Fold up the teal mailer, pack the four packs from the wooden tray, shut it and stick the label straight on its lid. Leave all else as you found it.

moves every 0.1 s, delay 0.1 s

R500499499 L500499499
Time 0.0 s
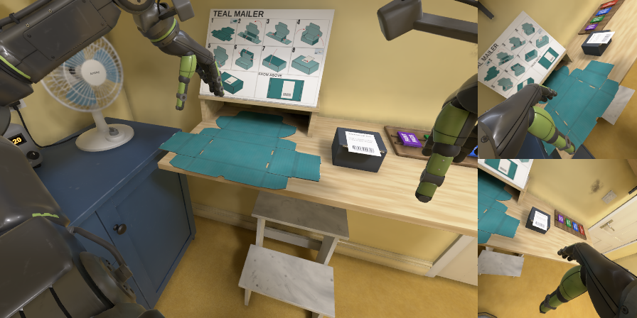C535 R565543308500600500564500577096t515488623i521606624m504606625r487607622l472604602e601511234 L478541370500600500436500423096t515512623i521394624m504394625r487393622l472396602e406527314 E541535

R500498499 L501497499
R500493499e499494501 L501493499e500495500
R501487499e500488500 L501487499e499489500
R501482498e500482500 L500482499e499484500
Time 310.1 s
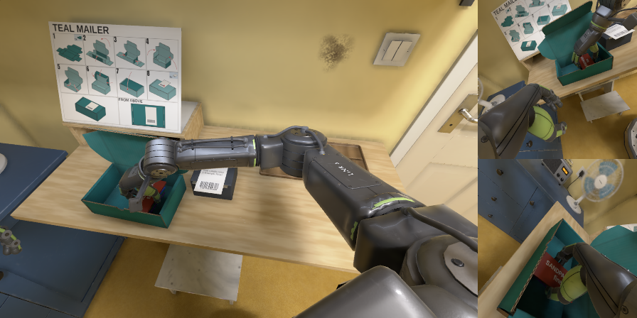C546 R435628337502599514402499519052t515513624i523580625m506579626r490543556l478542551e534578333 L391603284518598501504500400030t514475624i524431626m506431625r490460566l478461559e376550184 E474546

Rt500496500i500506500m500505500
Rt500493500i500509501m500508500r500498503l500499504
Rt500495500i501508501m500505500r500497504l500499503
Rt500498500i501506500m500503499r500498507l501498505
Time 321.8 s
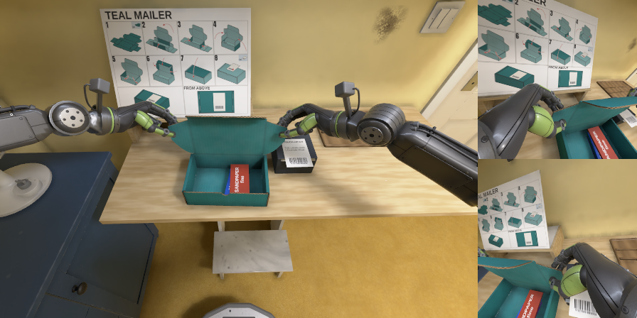C549 R529595360423564504505500600015t516533623i523563625m506563624r490540565l479539559e618576279 L454594360577564501502500400019t515470625i524436626m506436626r490459566l478461559e378544273 E500549

Rt499494502 L501499499
Rt499501501i500495500m500495500 Lt500494500i500504500m500505500
Rm500495500
Rt500505500i500494500m500495500 Lt500494500i500505500m500505500
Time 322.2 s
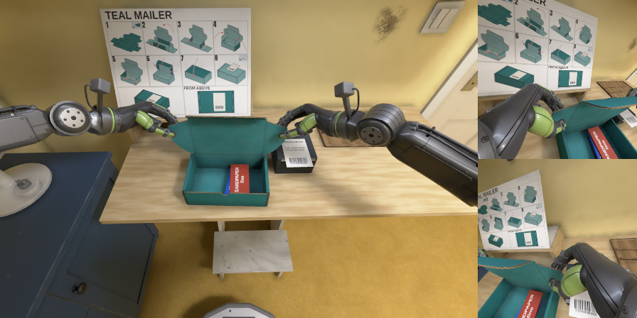C549 R529595360423564503505500600018t515530624i523563626m506563625r490540566l479539560e618576279 L454594361577564501502500400018t515470625i524437625m506436625r490459566l478461559e378544274 E500549

Rt500504500i500494500m500495500 Lt500495500i500505500m500505500
Rt500504500i500494500m500495500 Lt500495500i500505500m500505500
Rt500504500i500493499m500495500 Lt500495500i500505500m500505500
Rt500504500m500495500 Lt500495500i500505500m500505500
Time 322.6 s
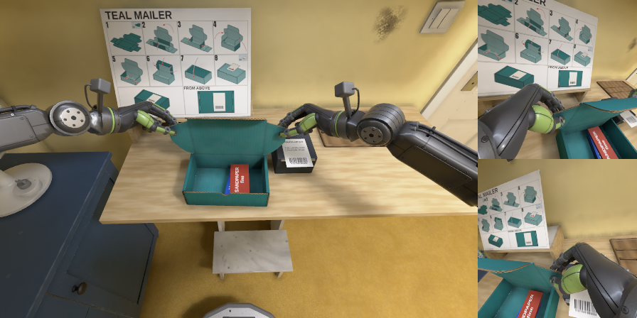C549 R529595360423564504505500600006t515535624i523556626m506557626r490540566l479539560e618576279 L454594360577564501502500400006t515463625i524442625m506443626r490459566l478461559e378544274 E500549

Ri500498500 Lt500498500m500501500
Rt501510496i499495498m499496497r500500499l500500499 Lt501488495i499504498m500505497r500500499l501500499
Rt502520491i497490495m499492494r500500497l500500497 Lt502477490i497508496m499509494r500500497l501499498
Rt504528487i496486493m499488492l501500497 Lt504470485i497512494m499513492l501499497
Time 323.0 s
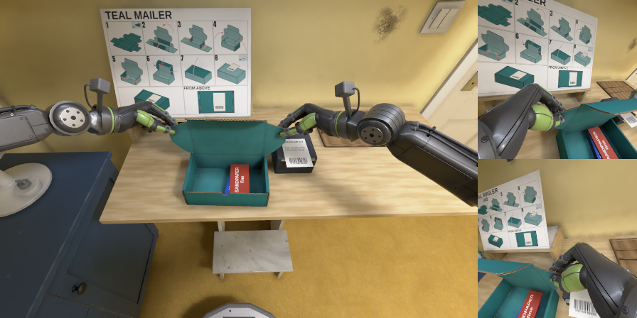C549 R529595360423564504505500600000t515538625i524552626m506552626r490540566l479539560e618576279 L454594361577564501502500400000t515461625i524446626m506446626r490459566l479461559e378544274 E500549

Rt504526488r500500497 Lt503472487i497513494r500500497
Rr500500497l501501498 Lr500500497l500500498
Rl501501498 Lm497513493l500500498
Rr500500497l500500498 Lt503473487r500500497l500500498
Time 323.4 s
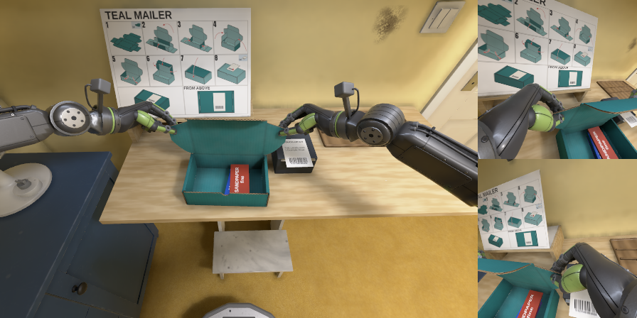C549 R529595360423564504505500600000t515539624i522552625m508552624r490540562l479539556e618576279 L455594360577564501502500400000t515458624i524447625m509446625r490459562l479460556e378544274 E500549

Rr500500497l500500498
Lr499500497l500499498e500505501
Rr500501498l500501498 Le497511497
Le497515497
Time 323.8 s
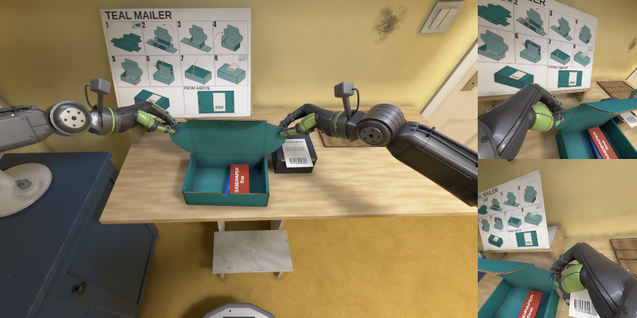C549 R529595360423564504505500600000t515539624i522552625m509552624r490540559l479540553e618576279 L455594360577564501502500400000t515458624i524447625m507446625r490460559l479460554e378545274 E500549

Lr500499498l500499498e497516497
Rr500501499l500501499e500499501 Le498517497
Le499517497
Lt504473487r500498499e499517497
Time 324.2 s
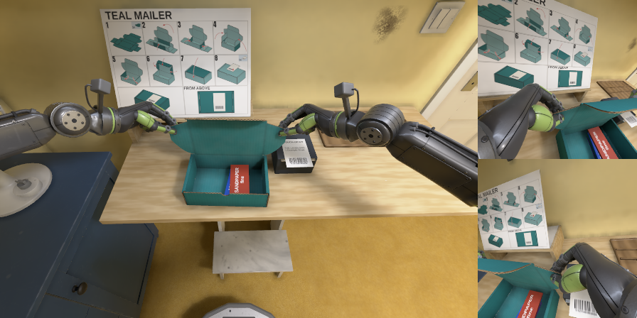C549 R529595360423564504505500600000t515539624i522552625m509552624r490541557l478541552e618575279 L455594360577564501502500400000t515458624i524446625m507446625r490459557l478459551e377552272 E500549

Rm497488493r499501499 Le500518498
Le500518497
L500499499500499499500e501517498
Le501518497
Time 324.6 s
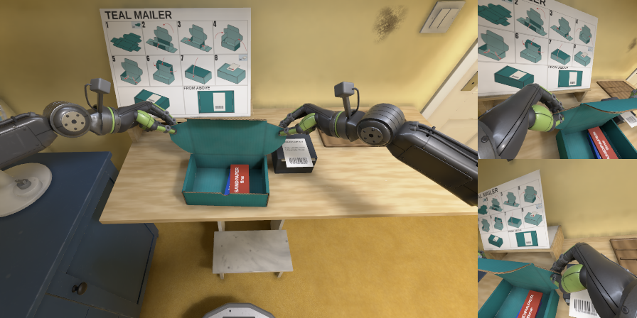C549 R529595360423564504505500600000t515539624i522552625m509552624r490542556l478542551e618575280 L454594360576564501502500400000t515458624i524446625m507446625r490457556l478458551e377560271 E500549

Le502518498
Le503519498
Le504521498
Le505521499
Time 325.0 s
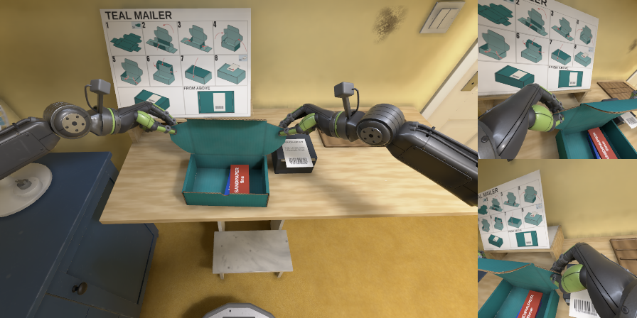C549 R529595360423564504505500600000t515539624i522552625m509552624r490542556l478542551e618575280 L454594361577564502503500400000t515458624i524446625m507446625r490457556l478458551e378568270 E500549

Le506520500
R500499498500501500500 L500499498500499500500e507521499
R500499495500507501500 L500499495500493499500e502516493
R500499492500513501500 L501499492500487499500e497507489
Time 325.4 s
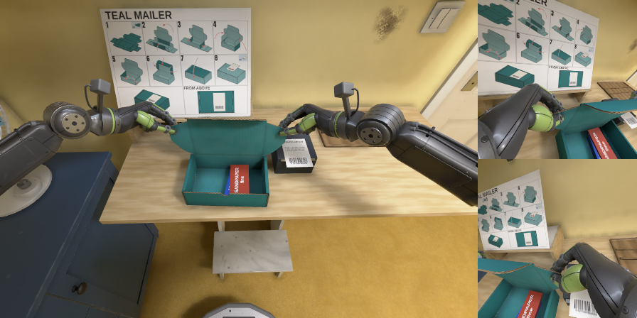C549 R529595360423564504506500600000t515539624i522552625m509552624r490542556l478542551e618575279 L454594360577564503504500400000t515458624i524446625m507446625r490457556l478458551e380577269 E500549

R499499490501516502500i498487495m496487493r500501499l500500499 L501499490501485499500
R498499491501517502500 L502499490501484498500
R497499492500516502500 L503499491500484497500
R496499492501516502500i497489495m496486492 L504499492500484497500
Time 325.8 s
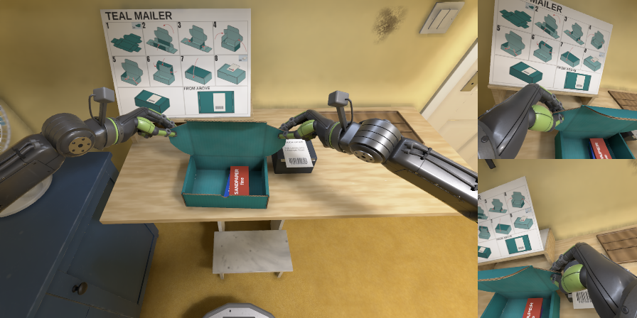C549 R529595358425562522528500596000t515540624i524551625m509552625r490543556l478542551e618580277 L455594358576562520525500403000t515458624i524447625m507445625r490457556l478458551e378579264 E500549

R495499492501516502500 L505500492501483498500
R494499492501516503500 L506499492501483498500m498515492
R493500492501516502500i497490495m499486492 L507499492501484498500
R492500491501516502500 L508500491501484498500e513519507
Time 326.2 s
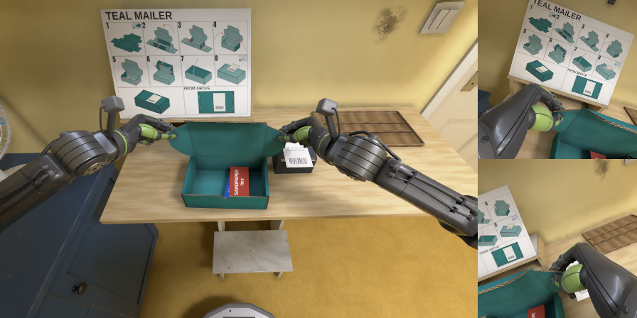C549 R529595356431559541551500586000t513540623i524550625m505553625r490543556l478542551e613588278 L455594356570559540549500413000t513458624i524447625m505444626r490457556l478458551e381585263 E500549

R490501489502516503500e475519512 L510502489501484497500
R487501488502514503500t506523489m498484491 L512502488502486496500t509474488
R489501492502508502500 L510502492501492497500
R493500497
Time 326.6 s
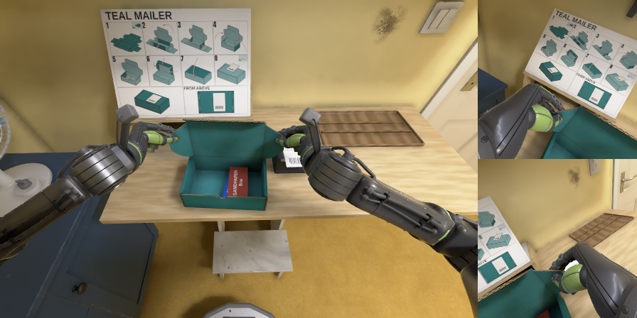C549 R526595352441555559571499571000t514541623i525552625m507554626r490543556l478542551e604596282 L457594352560555558569501427000t513458624i524446625m501446624r490457556l478458551e386594265 E500549

L504501498500500500500t506473487i496515493m504511494
Rt507523490i496488495m500485492
hold
R495500498500500501500t505517493i497490496m499488494 L505501498500500500500t504479491i499512495m500509496
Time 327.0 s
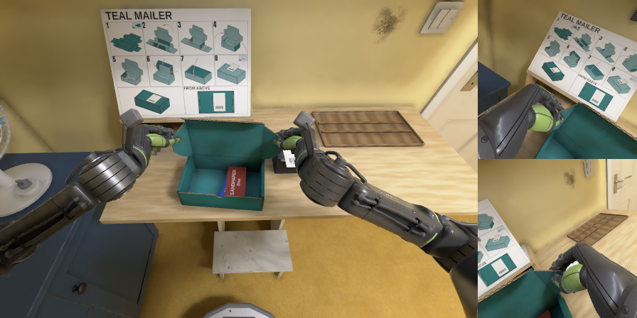C549 R526595352443554561573499569000t514541623i524552625m506554625r490543556l478542551e602597283 L458594352559554560571501430000t514458624i522445625m505447624r490457556l478458551e388595265 E500549

R490502491503506502500t501506498i500496499m497495498 L510503491502494498500t501493498i500504499m499503499
R483505485505513503500t499499500i501501500m497501500 L517505484505488496500t499501500i501499500m499499500
R478506485506515504500t499497500i500504500m499503500 L521506484506485496500t499503500i500497500m499497500
R478506489506514504500t499495500i500504499m499504500 L521506488506486497500t499504499i500496499m499495499
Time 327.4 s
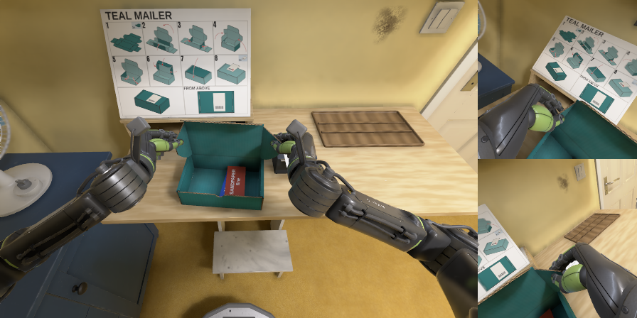C549 R524595350447551567578498563000t514541623i525553626m506555626r490543556l478542551e595602283 L459595350555551566576501435000t515460625i522444626m505447624r490457556l478458551e393602265 E500549

R486504494504509502500t500496500 L515504493504492498500t499506499i500497499m500494500r500502504l500501504
R493502498t500499500m499502500 Li501499499m501494501r500501504l500501503
Ri499498499 L504501499t500503500i501501499m502498501r500502507l501502506
Rm499500499 Li501503499l500501503
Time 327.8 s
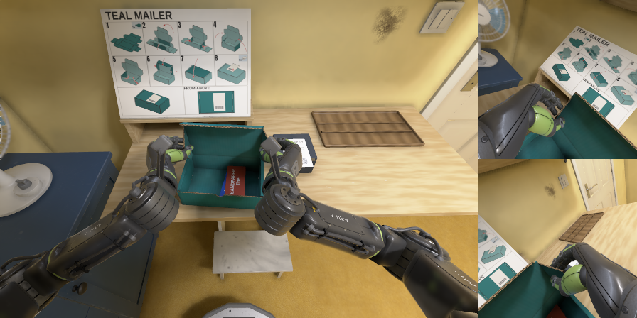C549 R518597346457543580588498548009t513536623i526560626m505560626r490543556l478542551e583608285 L465596346545543578586502450014t514466624i523436626m504439624r490459559l478459554e404610267 E500549

Ri499497499 Lr500500503l500500503
Ri499496499 Li500504499r500500502l500500502
Ri499495499m500499500 Li499505499r500500502
Lt501499500
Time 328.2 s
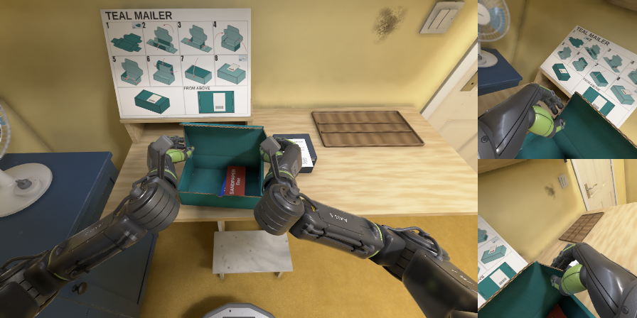C549 R518597346457543580588498548008t513537623i525560626m504561625r490543556l478542551e583609285 L465596346545543578586502450015t514467624i524436625m506439625r490459564l478460558e404610267 E500549

Ri499495499 Li499506499r500500502l501500501
hold
Ri499495498
Li499506499
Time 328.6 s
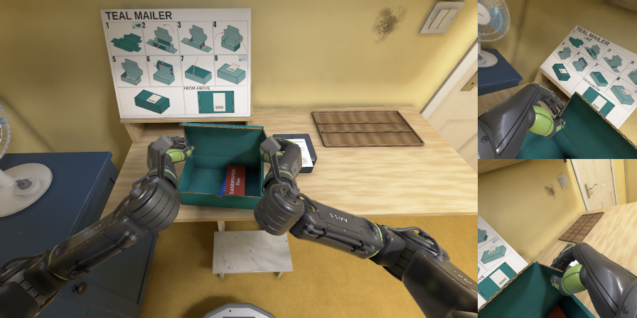C549 R518597346457543580588498548007t513537623i525559626m504560625r490543556l478542551e583609285 L465596346545543578586502450013t515466624i524437625m506439625r490459566l479461559e404610267 E500549

hold
Ri499495499 Lt500498499i499503499m500501500r500500499
Lt501494498m500502499r500500497l500500498
R498500499t500495500i499502499m501504500r500499502l500499501 L502500499m500502499r500500498
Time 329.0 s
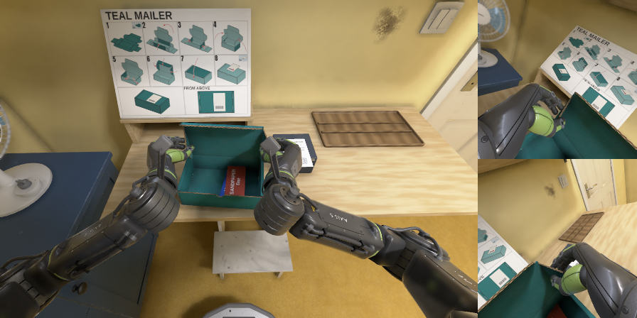C549 R518597346457543580588498548007t513537623i525558625m504560625r490543556l478542551e583609285 L465596346545543578586502450012t515466624i524438626m506440625r490459566l479461559e404610267 E500549

R502499500498495498500t501484501i499511499m501514500r500498504l500499503 L498499501498504501500t500499500i500501499m500498500
R507498502497492498500t501484501i499513499l501498506 L493498503496508502500t500510501i500495500m500491501r500500501l500500501
R510497505496491498500t501488501i499515499m501509500r500499506l501500504 L491497505496510503500t499517501i500489500m500486501r500500502l500500502e476481499
R510497506496490497500i498512499l501500502 L492496506496510503500t500516501i500489500m500488501e477479499
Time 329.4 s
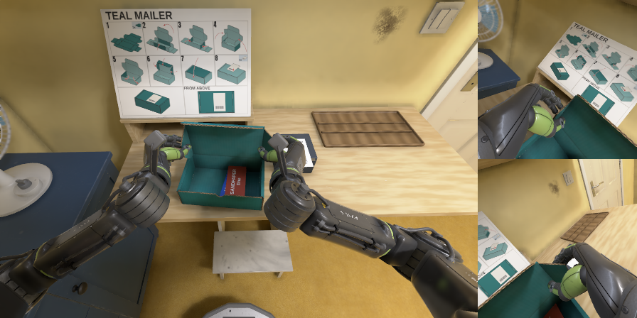C549 R520596347452546575584498554033t514523624i524569624m505573625r490541560l478540555e587607284 L463596347550547573582502443019t515468624i524434625m506435625r490460565l479460558e401608266 E500549

R510496507496490498500i499505501m501501500r500500504l500500502 L492496508496509502500i500492500e480480499
R511495507496490498500i500499501r500500502 L491495508496509502500
R515491502496489497500r500500502 L485491503496511503500t500501500i500499500
R520486497496487497500r500500502l501500502 L480485498497514503500i500501500
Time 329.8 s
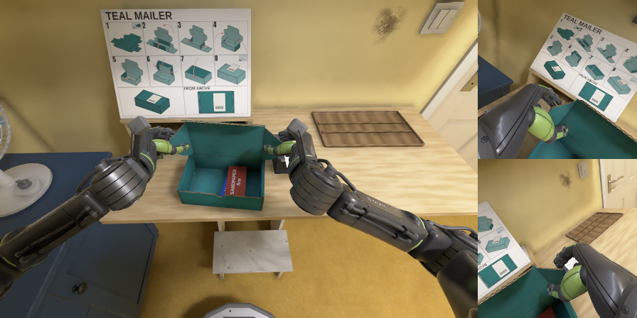C549 R524595350444553564575499567041t514519624i523576625m506574625r490541564l478540557e598601282 L459595350558553562573501432041t515481624i524424625m506426626r490459566l479460559e391599265 E500549

R518487498497485496500 L482487499497515504500
R513491502497484496500 L488491503497516504500i500501500
R510496507497484496500l500499501 L492495507497516504500
R509498510497484497500 L493497510497516504500
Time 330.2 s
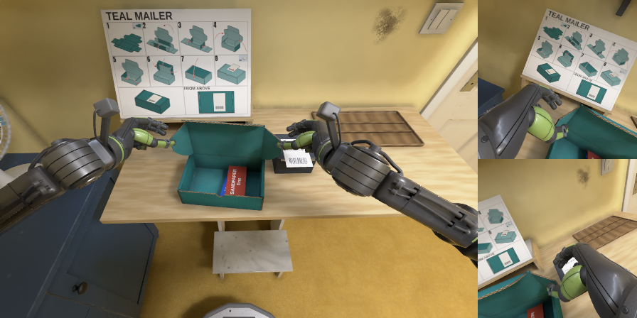C549 R531591350434559547557499582040t515519624i523575625m506574625r490541566l479540559e612591278 L453590351567559545555501417040t515481624i524425625m506426626r490459566l479460559e379585260 E500549

R507499510497484497500 L494498510497516503500
R506498509497485496500 L495499510497515503500
R505499509497485496500 L495499510497515504500
R505500511497484496500 L496500510497516504500
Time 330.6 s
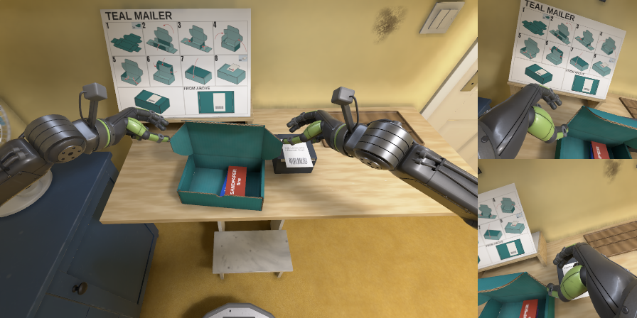C549 R533591354429565527536501593040t515519624i523575625m506574625r490541566l478539560e618582275 L451591355572565525534499406040t515481624i524425625m506426626r490459566l479460559e376577261 E500549

R505500512497484496500 L497501511498516504500
R504500512497484497500 L498501512498516504500
R503501511497485497500 L499501511497516504500
R502501510498485496500 L500500511498515504500
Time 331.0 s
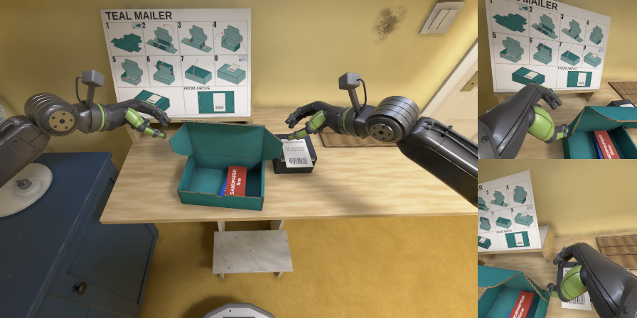C549 R535592359429570506513505599040t515519624i523575625m506574625r490541566l478539560e619577278 L449591359571570504510496401040t515481624i524425625m506426626r490459566l479460559e378576267 E500549

R501500506499490497500 L500500506499510502500
hold
R500499498
hold
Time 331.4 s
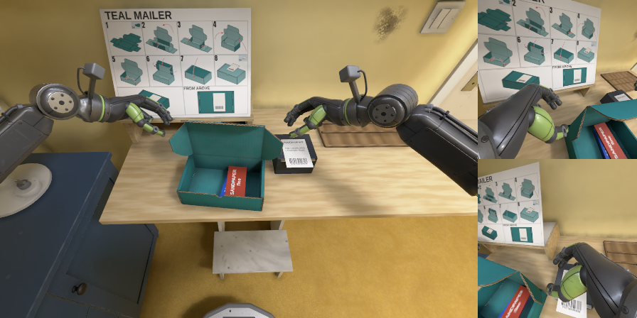C549 R535592361431572496501506600040t515519624i523575625m506574625r490541566l478539560e617575281 L449592361570572494498494400040t515481624i524425625m506426626r490459566l479460559e382576272 E500549

hold
hold
hold
L500499500
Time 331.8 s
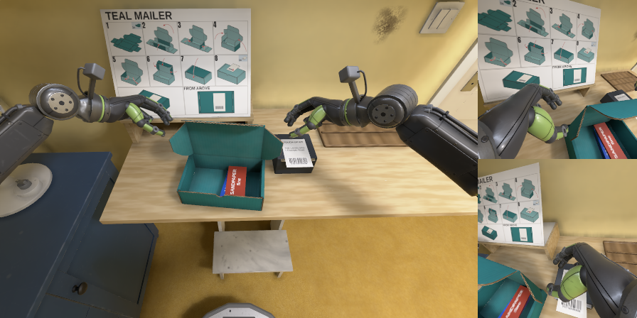C549 R535592361431572497501506600040t515519624i523575625m506574625r490541566l478539560e617575281 L449592361570572495499494400040t515481624i524425625m506426626r490459566l479460559e382576272 E500549

hold
L501499499
hold
hold
R500497490501507502500t500505500i501491500m500495500 L503505498504503500500
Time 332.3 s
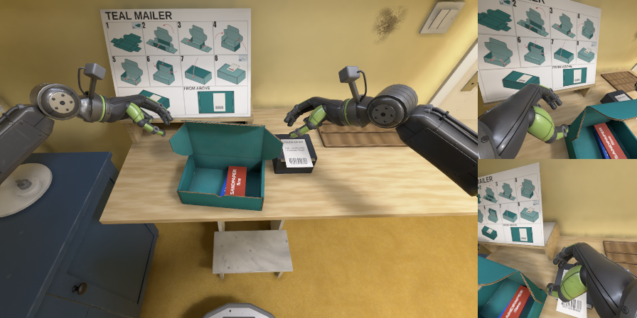C549 R535592361431572497501506600040t515519624i523575625m506574625r490541566l478539560e617575281 L449592361570572495499494400040t515481624i524425625m506426626r490459566l479460559e382576273 E500549

R500496481503514504500i501489500 L507511497507506500500
R500495478504517504500t500505500i500494500m500495500 L511513497506505500500
R499495478504517504500t500504500i500496500m500495500 L511511497503503500500
R499495479503517505500t500504500m500495500e504505489 L507507498
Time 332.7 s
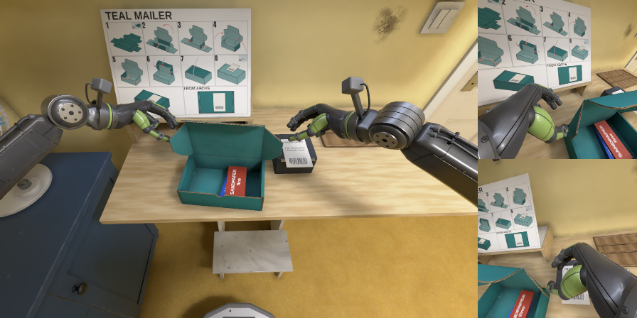C549 R535591354429568515522502598028t515525624i524566625m506569625r490541566l478539560e621576276 L452597361569572496492502400040t515481624i524425625m506426626r490459566l479460559e382579272 E500549

R499496481503517505500t500502500i500501500m500499500e501507493 L502502500
R497497481504517505500t501507499i499497500m500497499r500500499l501500499e496512497
R495498482504517504500t500501500i500501500m500499500r500499500l501500500
R491502489503514504500t501506499i500497500m500496499r500500499l500500499
